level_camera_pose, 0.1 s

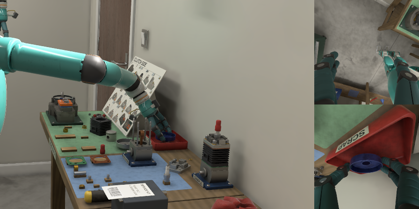R 58 505 1698, 58 80 -12, 19 0 98, 68, tips 0 -44 146, 12 41 146, -12 41 147. L -700 241 2163, 0 100 0, 63 0 -77, 126, tips 0 75 145, 12 -74 147, -12 -74 147. Base. Camera 544, 1 22 97, 100 -6 0
R514626675558580488519500598068t500500500i500500500m500500500 L325560791500600500563500423126t500500500i500500500m500500500 B500500500

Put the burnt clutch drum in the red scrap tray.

R514628674559580489519500598054t500524496i500479497m500482497
